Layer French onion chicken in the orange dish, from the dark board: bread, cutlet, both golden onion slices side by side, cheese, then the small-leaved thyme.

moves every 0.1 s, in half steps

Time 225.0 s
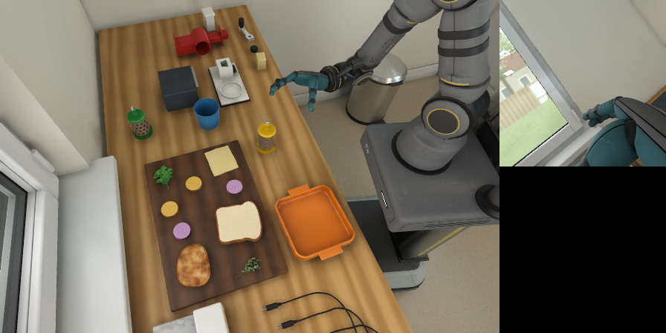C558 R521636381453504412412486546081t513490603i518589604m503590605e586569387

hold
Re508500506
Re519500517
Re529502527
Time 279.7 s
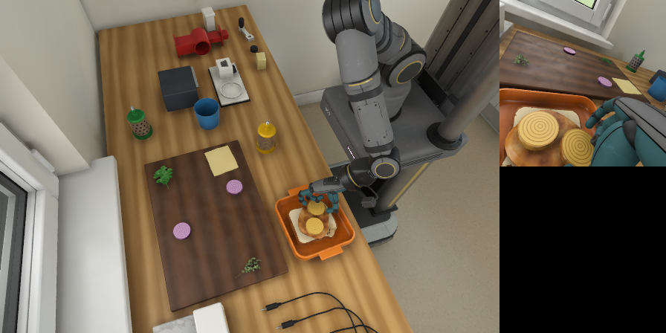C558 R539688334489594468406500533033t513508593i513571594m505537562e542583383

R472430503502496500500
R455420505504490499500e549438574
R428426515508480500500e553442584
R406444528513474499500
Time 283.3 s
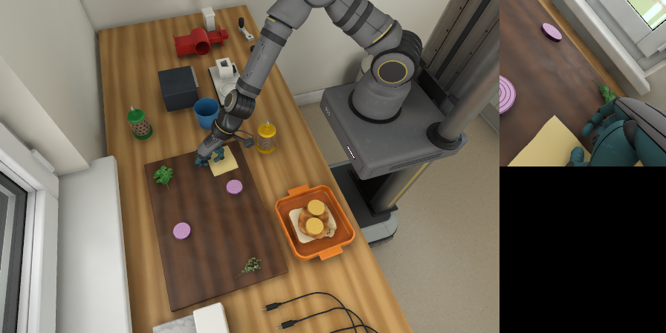C558 R468694372502600500409502459010t514523589i515556590m506536562e532593423

hold
Rt500498501
hold
Rt500497502
Rt501500502i500499502
Rt500503501i500496501
hold
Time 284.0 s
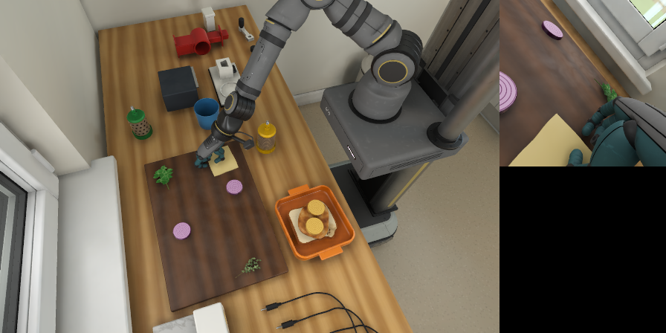C558 R468695372501600500409501459011t514522590i514555591m505536562e532594423

Rt500504500i500495500
Rt500499501i500495501
hold
Ri501495501
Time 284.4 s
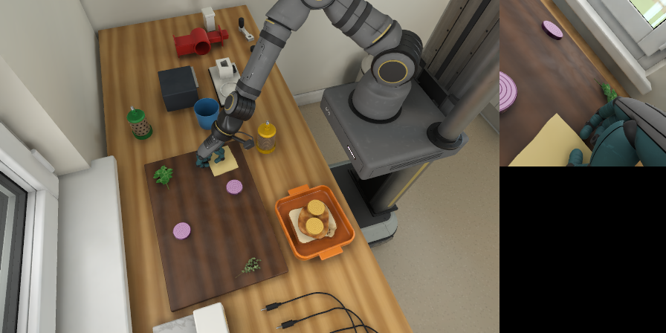C558 R468695372501600500409501459009t514522590i515550592m505536562e532594423

Ri501495500
Ri501495500
Ri500495500
Ri500495500
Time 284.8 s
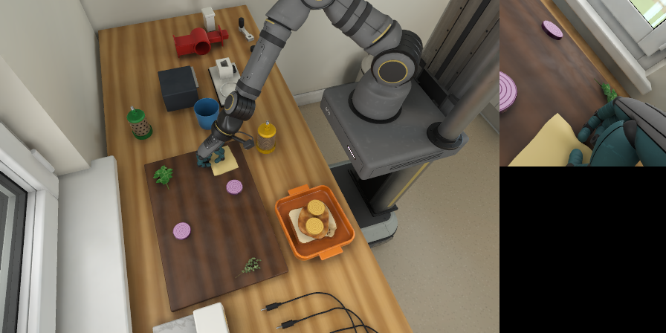C558 R468695372501600500409501459006t514522590i516545592m505536562e532594423

Ri501495500
Ri501495499
Ri501495499
Rt500502500i500498499
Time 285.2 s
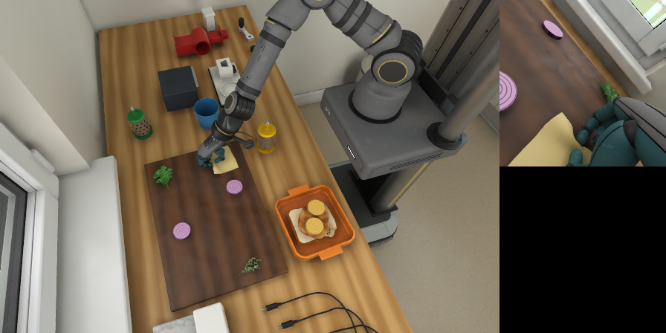C558 R468695372501600500409501459004t514522590i517540591m505536562e532594423

Rt500505500i500497498m500500498
Rm500500497
Rt500504500
R498504500t501504500i501496498m500500497
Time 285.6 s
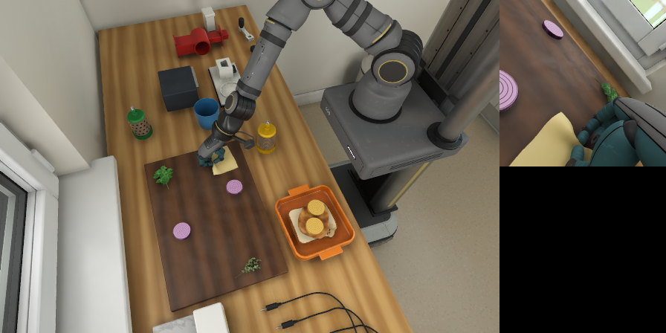C558 R468695373501600500409502459000t515526589i516540591m505537560e532594423

Rt500503500
R498502500i501495497m500500497
R500492500t500504500
R502480500t500504499m500500497
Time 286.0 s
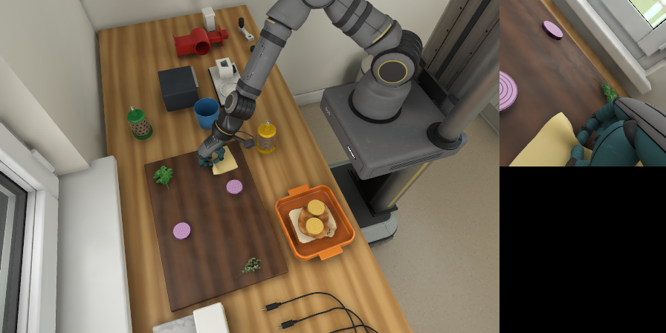C558 R468695373502600500409502459000t515527590i517540591m505537556e532593423

R507460504
R511442505m500501498e534450488
R516426508
R520416509
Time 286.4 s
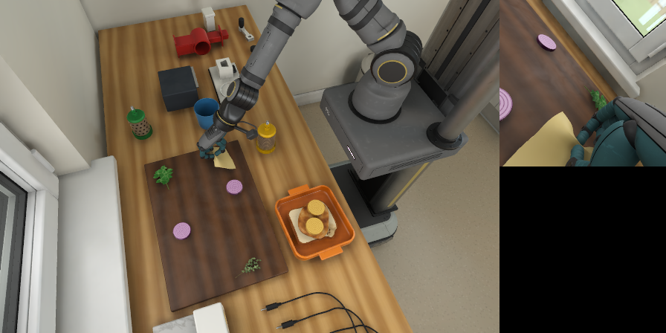C558 R470684374501600501409501459000t515527590i516540591m505537554e537585421

R524410512
R526410511
R524420510
R520432509
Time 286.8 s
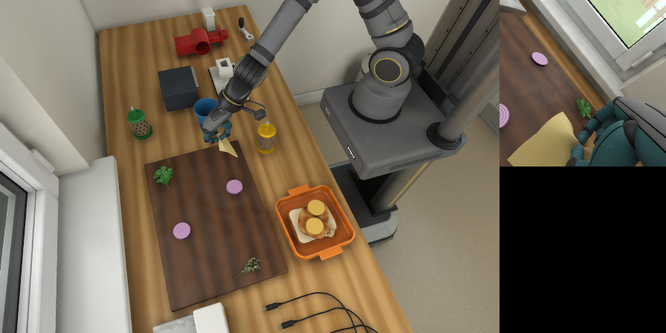C558 R475668375501600501409501459000t515527590i516540591m505538554e548576425

R513458505
hold
hold
hold
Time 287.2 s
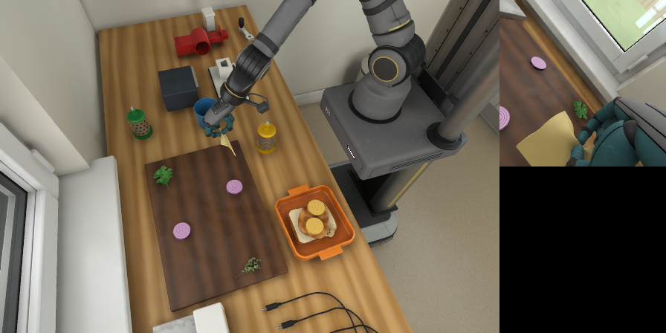C558 R476665376501600501409502459000t515527590i516540591m505538554e552575427

hold
hold
R500500502
R498500501
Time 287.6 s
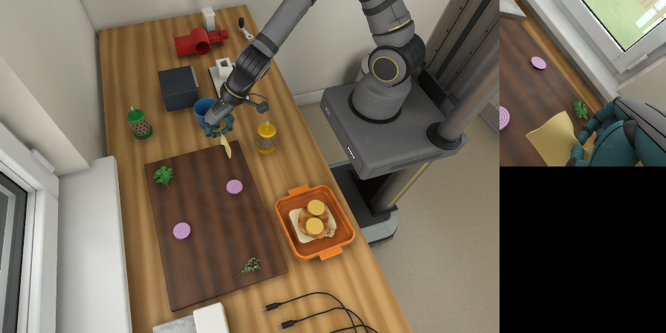C558 R476665376501600501409502459000t515527590i516540591m505538554e552575427

hold
hold
hold
hold
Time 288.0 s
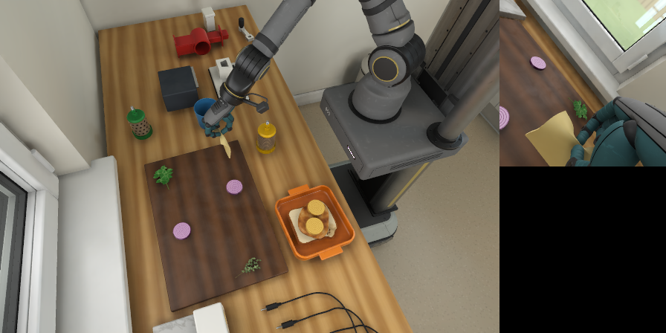C558 R476665376501600500409502459000t515527590i516540591m505538554e552575427

hold
hold
hold
hold
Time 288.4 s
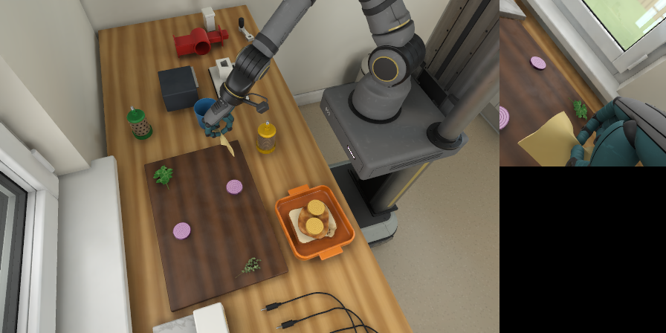C558 R476665376501600500409502459000t515527590i516540591m505538554e552575427

hold
hold
hold
hold
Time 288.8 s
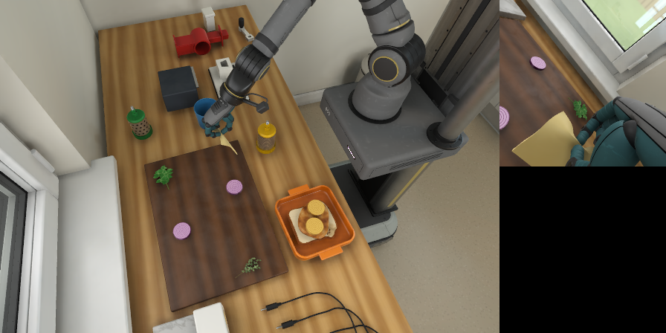C558 R476665376501600500409502459000t515527590i516540591m505538554e552575427

hold
hold
hold
hold
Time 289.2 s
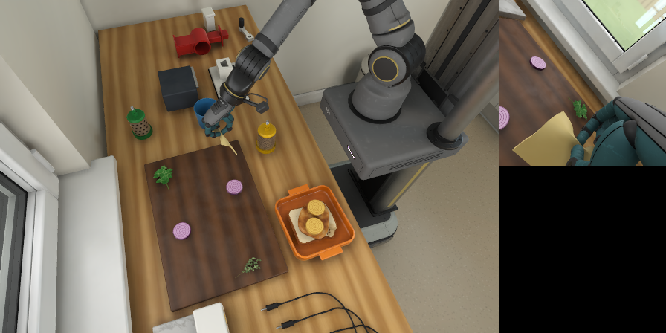C558 R476665376501600501409502459000t515527590i516540591m505538554e552575427

hold
hold
hold
hold
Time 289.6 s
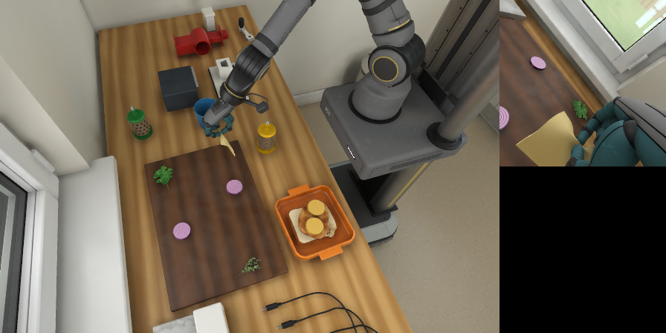C558 R476665376501600500409502459000t515527590i516540591m505538554e552575427

hold
hold
R506500477500502500500
R510500451500504500500
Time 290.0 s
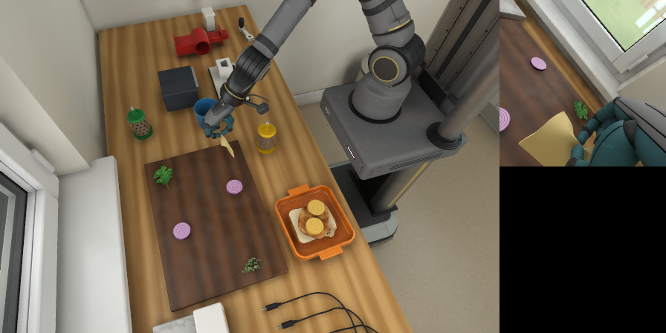C558 R476665374502600500409502459000t515527590i516540591m505538554e552575427

R519500418500508500500
R525500401500510500500
R545500394500514500500
R565500399500516500500
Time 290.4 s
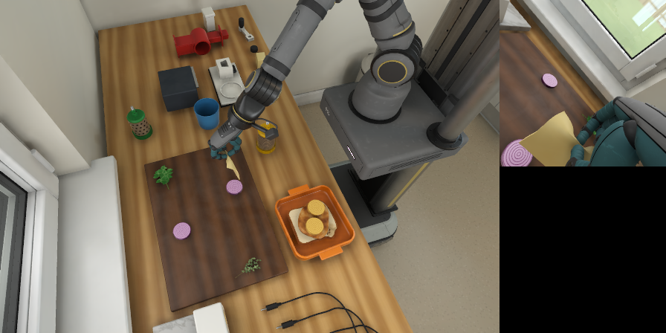C558 R482665357502600501406502466000t515527590i516540591m505538554e550572414

R591500418500518500500
R609500437500520500500
R621502452500520500500
R624502457500520500500
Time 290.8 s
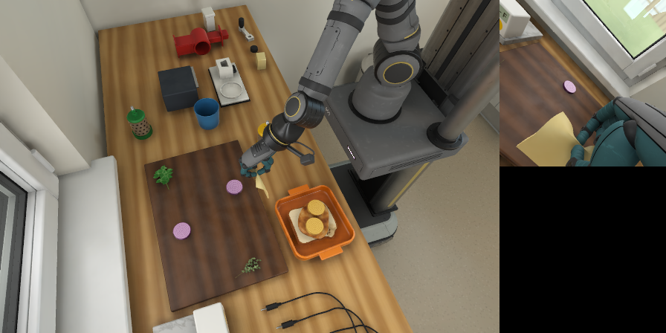C558 R499665346501600501403501475000t514527590i516540591m505538554e558567404

R624502459500520500500
R621502460500520500500
R617502461500518500500
R610502464500516498500t501504499
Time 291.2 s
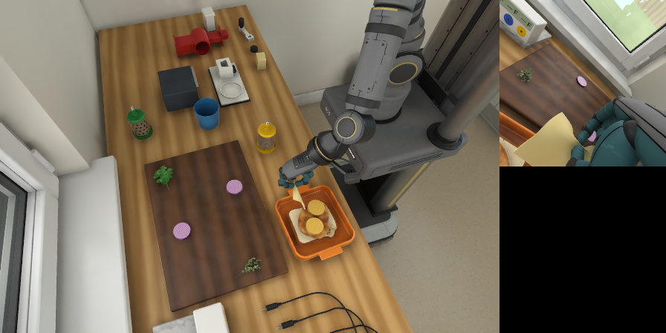C558 R524666338500600500401500489000t514527590i516540591m505538554e567565398

R603502466499514498500
R599502467499512498500
R595504468500512498500
R586508470500510498500
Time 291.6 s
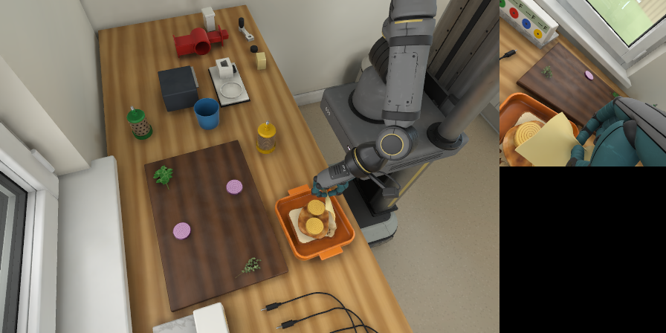C558 R542666332501600500400501497000t514527590i516540591m505538554e567565394

R558526475
R525544484500504500500
R485550492
R457544497
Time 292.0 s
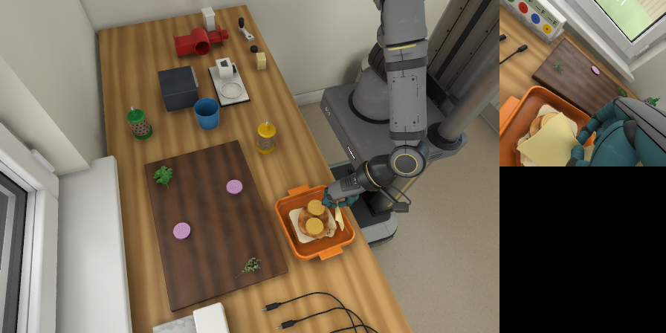C558 R546673329501600500400501499000t514527590i516540591m505538554e560570386

R446536503
R446534503
R452534502
R461536500
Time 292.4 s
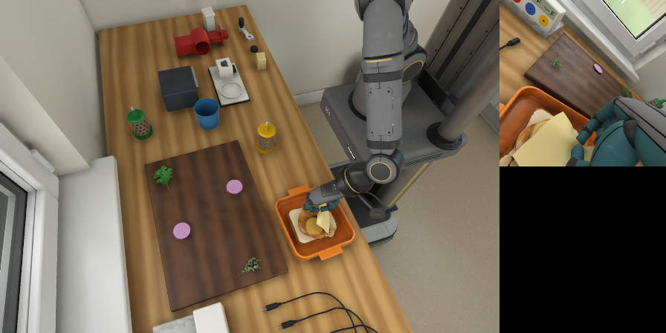C558 R537680329501600500400501499000t514527590i516540591m505538554e554574384

R469534500
R477532502
R483528502
R487526503
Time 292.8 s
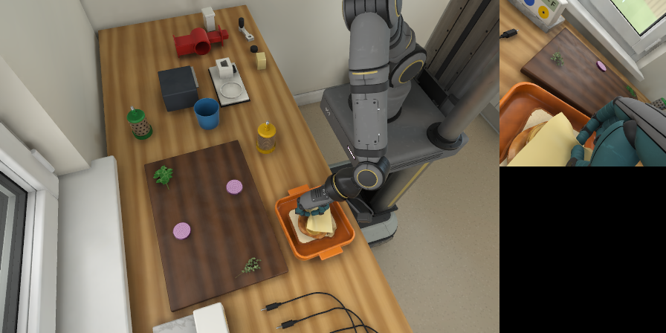C558 R533686329501600500400501499000t514527590i516540591m505538554e549578382

R491516502
hold
hold
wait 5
R496498501t501503499i501497497m500500501
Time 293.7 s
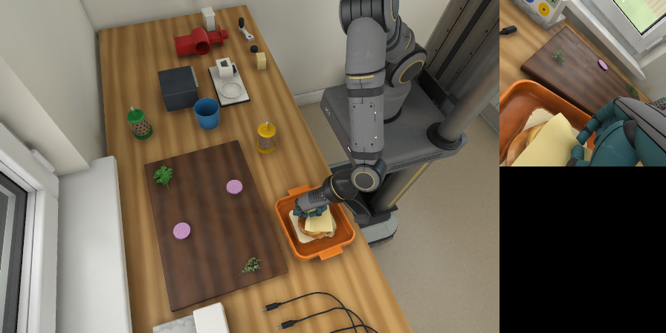C558 R532687329501600500400501499000t514527590i516540591m505538554e548579381

R492496500t500499500i499506500m500499503
R489496501t500495500i498515500m500500505
R489494501t500493502i497517501m500500505
R489494501t500494501i498514500m500500505
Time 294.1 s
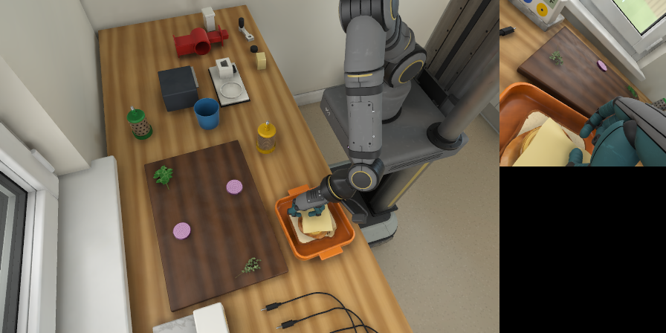C558 R530687329501600500400501499011t514522591i515555592m505537559e548579381

R487490501t500497500i499507500
R485474500
R482456498m500500501
R480434491496506501500
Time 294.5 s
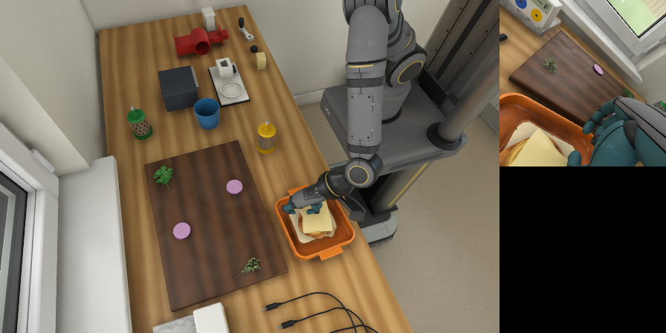C558 R528683329501600500400501499015t514520590i514559591m505537562e550577384

R478426482491514502500
R471436468484528506500
R466458456480538507500
R465482450477544511500
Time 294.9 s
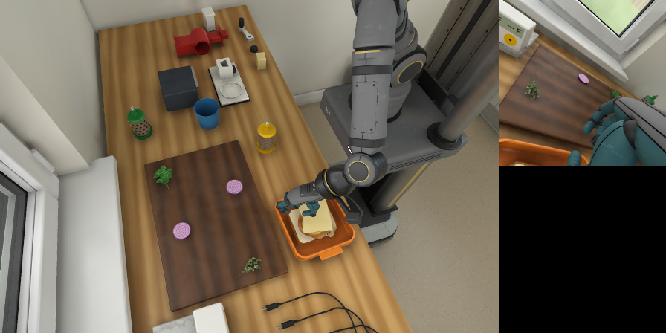C558 R523671322497599490401499517015t514520590i514559592m505537562e553574386

R465494450477544511500
R467502450476544513500
R465506450475544510500
R466510448475544510500
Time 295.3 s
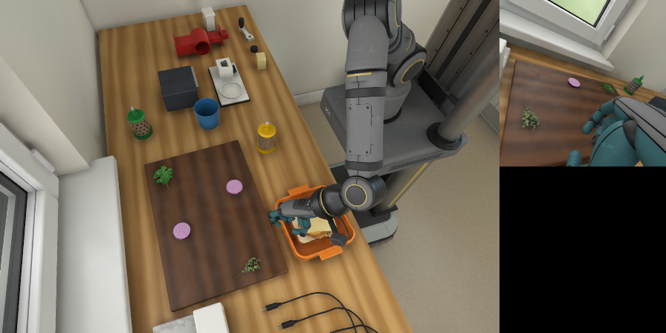C558 R516672312486596478410497544015t514520590i514559592m505537562e549580378

R464512448475544510500
R463514443477538511500
R465514444481532510500
R474510463488520505500
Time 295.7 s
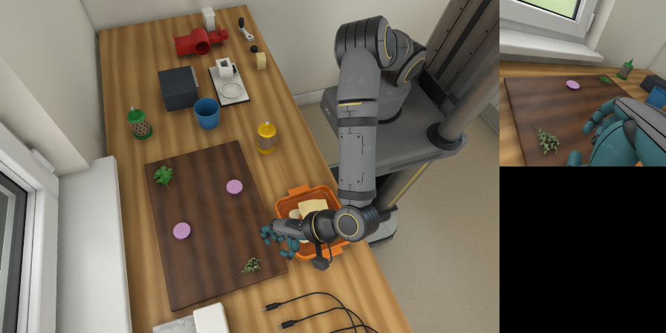C558 R510674301474592470423499564015t514520590i514559592m505537562e547590368

R488504483
hold
hold
R500498502
R498500501t499497500i499503500
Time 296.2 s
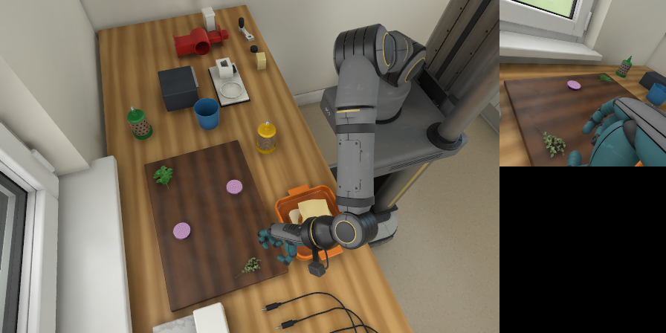C558 R509674300473591469425500566015t514520590i514559592m505537562e547592366

R485514502t499491501i499508500
R472530503500498500500t497490501i499509500
R464542503t498493500
R464544503
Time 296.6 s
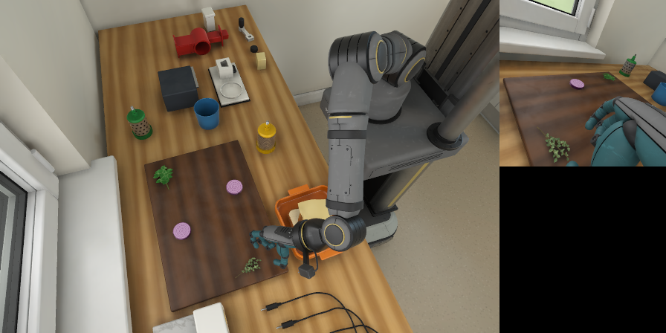C558 R504680300474591469424500565029t512511591i513568592m505537562e545595366

R464544503500498500500t501499500
R465546501
R470548497t501500500
R477550492498498500500
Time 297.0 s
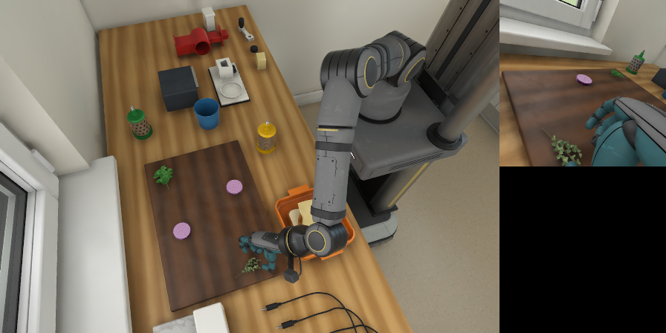C558 R498689300474592469424500564030t513510591i513568591m505537562e542602364

R484546490
R487538493
R493522496
hold
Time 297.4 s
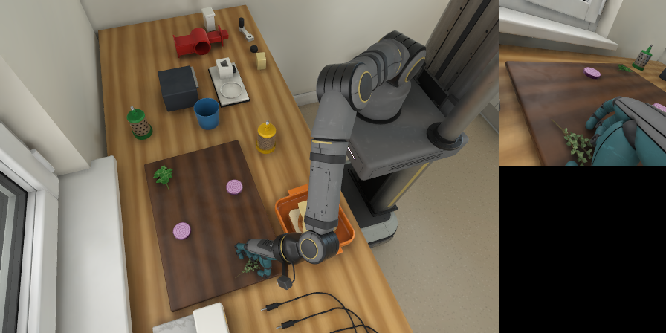C558 R496695298474591469423500564030t513510591i513568591m505537562e542608361

R500502500
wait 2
Rt500503500i500497500
Rt500506500i500495500
hold
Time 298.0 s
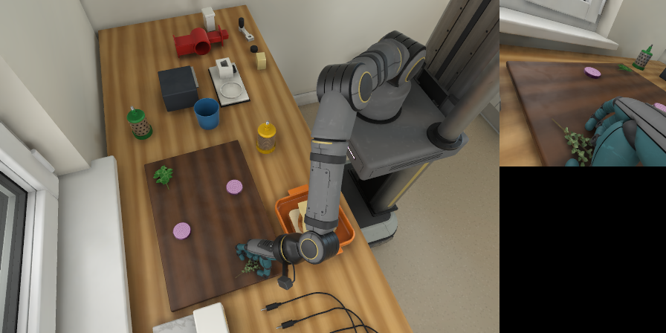C558 R496695298474591468423500564025t513514591i513565591m505537562e542608361

Ri500495500
Ri500495500
Ri500495500
Rt500496500i501495500
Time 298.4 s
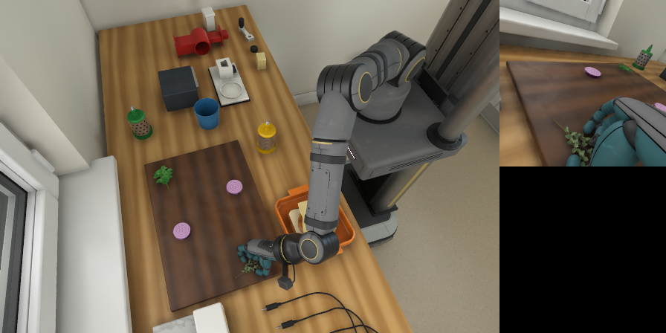C558 R496695298474591468423500564019t514516591i514560591m505537562e542608361

Ri501495500
Ri501495500
Ri500495500
Ri500495500
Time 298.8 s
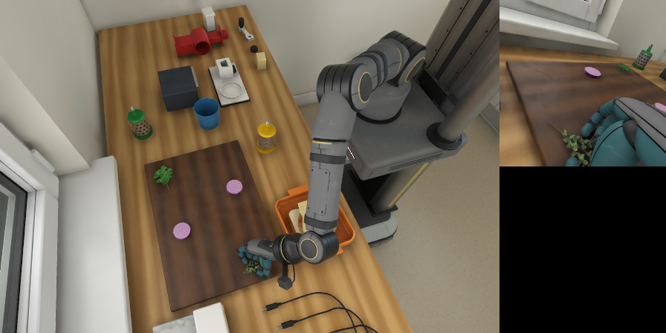C558 R496695298474591468423500564019t514513591i515554592m505537562e542608361

Ri500495500
Ri500495500
Rt499502500i500499499
R500498502m500500498
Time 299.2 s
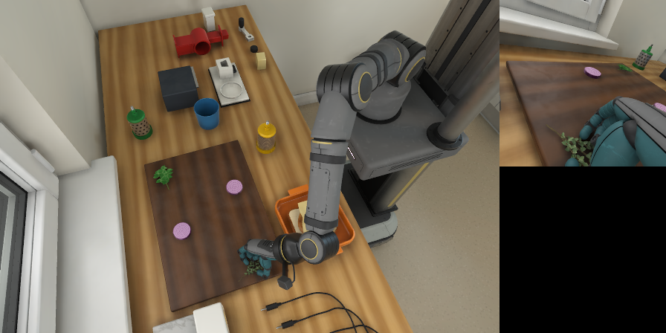C558 R496695298474591468423500564018t514513591i515551592m505537562e542608361

R500488502t500504500i500499499m500500497
R500474502
R501454502m500500497
R505442505i500497499
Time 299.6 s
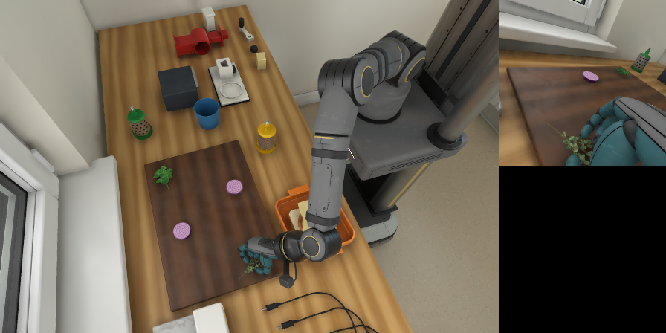C558 R497690298474591468423500564016t514516591i515552592m505537558e542605362

R510434511
R513438514t500501499
R512456509
R505478505
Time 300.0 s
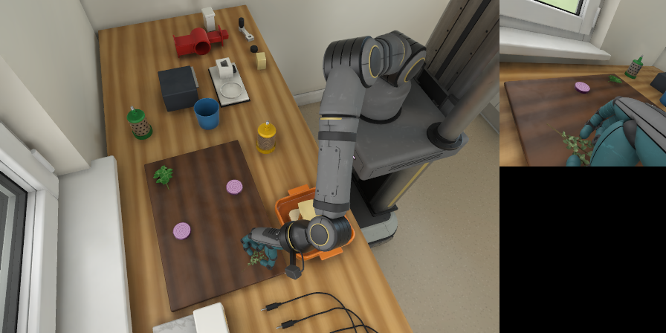C558 R499681300474591468423500564016t514516591i515551592m505537558e543597366

hold
hold
R518496517500498500500e497488512
R539492533500494500500
R564486549500490500500
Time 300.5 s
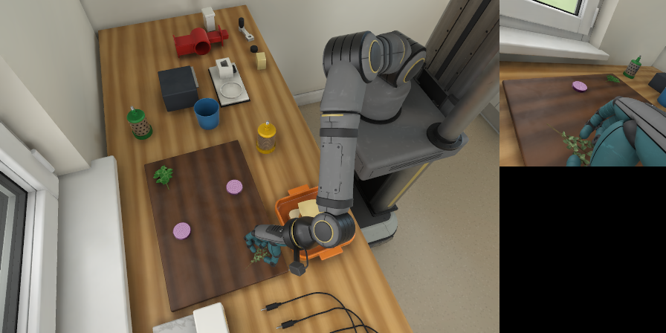C558 R502679302475591468422500563015t514516590i515551592m505537558e543595368

R576486558500486500500
R587484565500482500500
R590484570500480500500
R593482573500478500500
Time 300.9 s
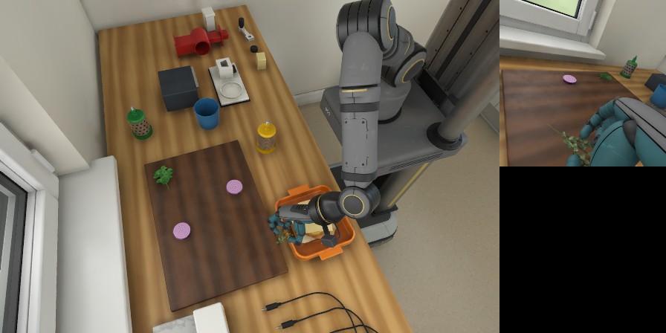C558 R517677313477591465416500554015t514516590i515551592m505537558e548583375

R593486573502478499500
R593496571502480499500
R589510566502484499500
R568534550
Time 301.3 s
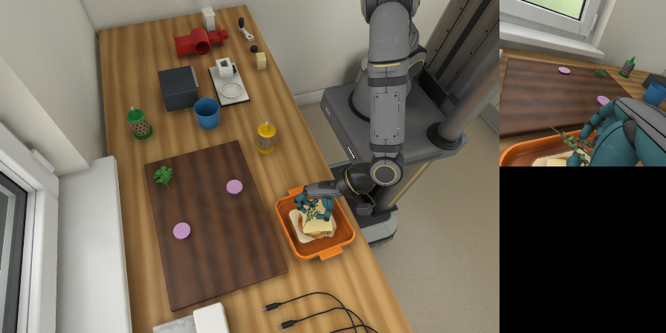C558 R533676325482591463410500543015t514516590i515551592m505537558e557573382

R543552534500496498500
R519558515
R506548508
R501530502
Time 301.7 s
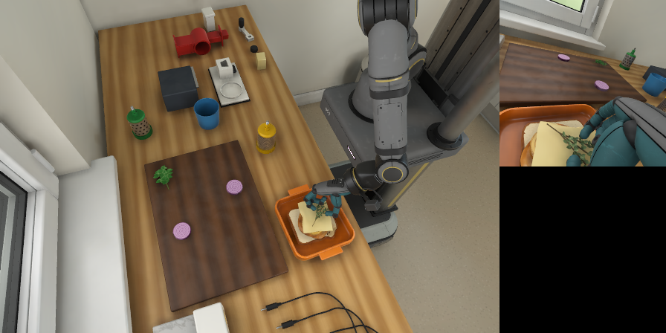C558 R539685330483591463409500542015t514516590i515551592m505537558e554577377

hold
hold
hold
R498496501t500501500
Ri500499500
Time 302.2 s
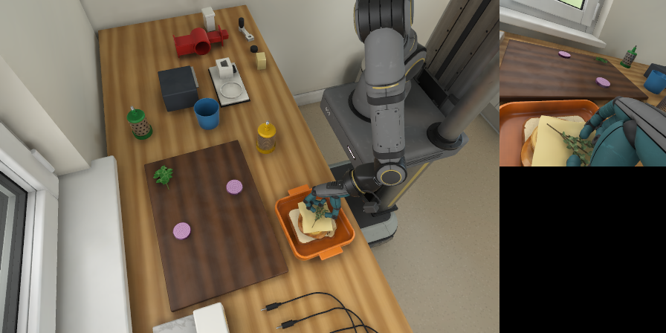C558 R539687330483591463409500542015t514516590i515551592m505537558e553579376

R498494501t500499500i500501500
R500490500t500498500i500502500
R500472500t500497500i500502500
R500450502t499497500i500503500
